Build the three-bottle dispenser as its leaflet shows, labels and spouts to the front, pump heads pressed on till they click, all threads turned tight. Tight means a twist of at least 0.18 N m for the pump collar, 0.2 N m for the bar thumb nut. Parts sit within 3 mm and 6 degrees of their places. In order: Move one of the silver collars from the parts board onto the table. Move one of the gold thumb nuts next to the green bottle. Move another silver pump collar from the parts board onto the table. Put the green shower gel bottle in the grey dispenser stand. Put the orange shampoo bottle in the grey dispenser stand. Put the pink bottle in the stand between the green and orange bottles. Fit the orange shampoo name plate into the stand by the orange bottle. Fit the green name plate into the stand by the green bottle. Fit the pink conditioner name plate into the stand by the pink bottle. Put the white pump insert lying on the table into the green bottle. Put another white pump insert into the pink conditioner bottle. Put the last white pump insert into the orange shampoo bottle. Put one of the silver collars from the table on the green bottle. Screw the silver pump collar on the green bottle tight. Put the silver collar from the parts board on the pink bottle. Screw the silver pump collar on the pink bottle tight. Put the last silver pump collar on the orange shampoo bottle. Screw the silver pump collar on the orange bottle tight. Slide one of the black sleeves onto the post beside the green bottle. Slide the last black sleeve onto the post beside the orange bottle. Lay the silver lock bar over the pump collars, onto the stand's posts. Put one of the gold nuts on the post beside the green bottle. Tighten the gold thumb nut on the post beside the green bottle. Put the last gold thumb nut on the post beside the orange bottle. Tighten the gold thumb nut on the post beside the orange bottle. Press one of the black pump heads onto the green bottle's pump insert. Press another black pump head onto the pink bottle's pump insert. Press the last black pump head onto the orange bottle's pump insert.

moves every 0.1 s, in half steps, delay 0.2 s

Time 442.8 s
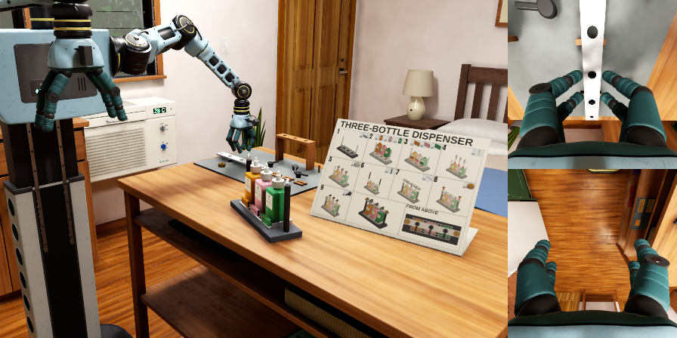C518 R426542451500600500574500567112t519434631i519566631m481566631r481434631e352500465 L490619684500600500426500433026t518521631i519479631m481479631r481521631e436512664

L498516501t500510500i500489500m500490500r500510500
L497532499
L497548499
L497556499
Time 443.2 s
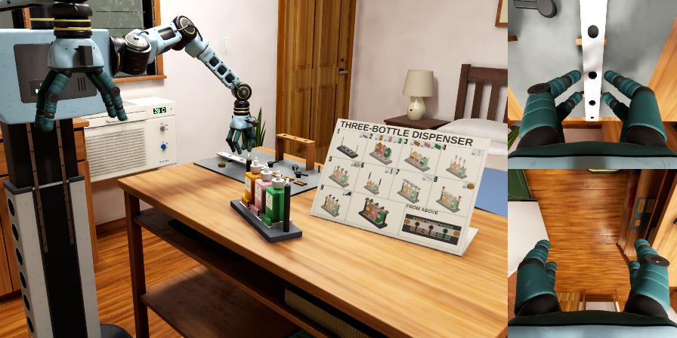C518 R426542451500600500574500567112t519434631i519566631m481566631r481434631e352500465 L490621684500600500426500433036t518526631i519474631m481474631r481525631e437513664

L500548500i500499500
L498534501
L498518501
hold
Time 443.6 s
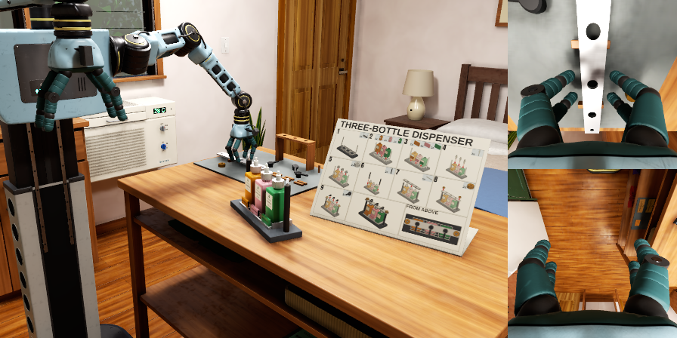C518 R427542451500600500574500567112t519434631i519566631m481566631r481434631e352500465 L490629684500600500426500433047t518531631i519468631m481469631r481531631e440518664

hold
hold
hold
Lt500489500i500511500m500511500r500489500
Lt500494499i500509499m500509499r500491499
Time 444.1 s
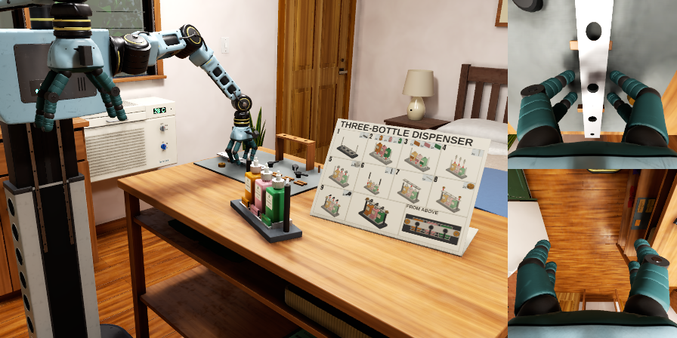C518 R426542451500600500574500567112t519434631i519566631m481566631r481434631e352500465 L490631684500600500426500433047t518531631i519468631m481469631r481531631e442520663

Lt500496500i500503500m500504500r500497500
L497498499i500505500m500504500r500496500
Lt500491498i500512497m500512497r500488497
Lt500482494i500525491m500525491r500475491
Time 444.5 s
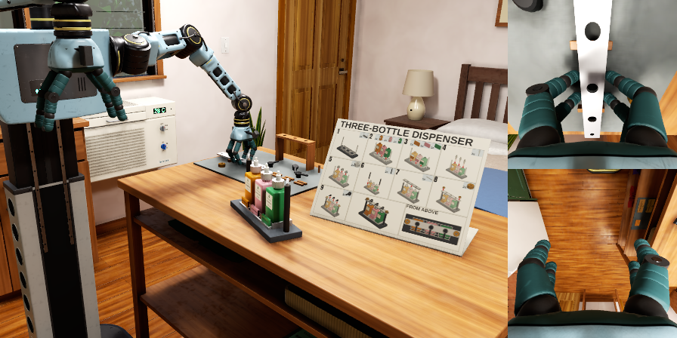C518 R427542451500600500574500567112t519434631i519566631m481566631r481434631e352500465 L490631684500600500426500433034t518525631i519475631m481475631r481525631e442520663

Lt500476490i500533484m500534483r500466483
Lr500467484
Lt500479492
Li500533484
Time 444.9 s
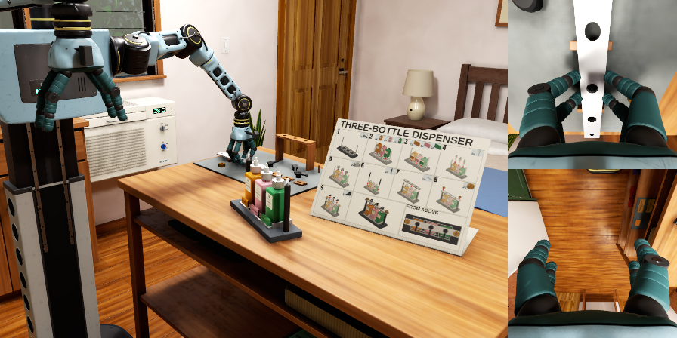C518 R427542451500600500574500567112t519434631i519566631m481566631r481434631e352500465 L490631684500600500426500433028t518522630i519478631m481478631r481522630e442520663

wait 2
L497482499
L496462493e479478507
L493430470500504500500
L489404440500506500500
L488384412500508500500
